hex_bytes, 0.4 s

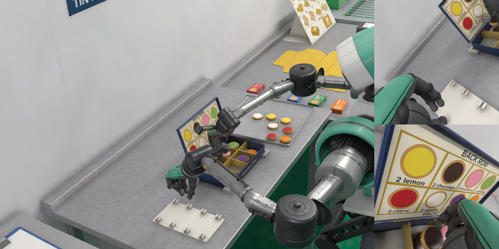R 33 1024 1540, 1 100 0, -31 0 95, 25, tips 14 18 124, 15 74 125, 6 44 67, -10 41 59, -22 40 54. L -70 959 1232, 0 100 1, 60 1 -80, 14, tips 15 -32 124, 23 -62 126, 7 -61 125, -10 -40 66, -21 -39 59. Base. Camera 1089, -4 50 86, 100 7 0

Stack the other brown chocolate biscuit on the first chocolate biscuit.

80A8088A1800800800E4D800800800800800800800800800800800800800800800800800800800800800DA7800800800800800800800800800800800800800800800800800800
